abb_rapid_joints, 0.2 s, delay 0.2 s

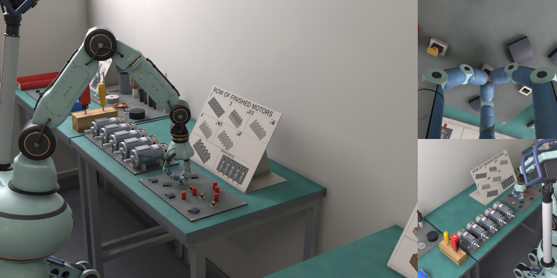R joints 23 20 111 7 40 -119, 396 -176 823, 0 0 -100, -2 100 0, 5, tips 0 -9 133, 11 7 134, -9 5 133. Torso joints 165. Base. Camera -571 -1835 1722, 51 78 -36, 84 -55 0
MoveAbsJ [23.1,19.6,110.6,7.0,39.8,-119.1], vmax, fine, tool0;
g_MoveTo 5.1;
Set_thumb [0.0,-8.5,133.4];
Set_index [10.6,6.5,133.9];
Set_middle [-9.5,4.9,133.4];
Set_torso [164.6];
Set_base [0.0,0.0,0.0];

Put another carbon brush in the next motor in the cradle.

MoveAbsJ [23.1,18.7,110.7,6.9,40.6,-119.0], vmax, fine, tool0;
g_MoveTo 0.0;
Set_thumb [0.0,-5.5,130.5];
Set_index [6.0,3.4,130.5];
Set_middle [-6.2,3.5,130.3];
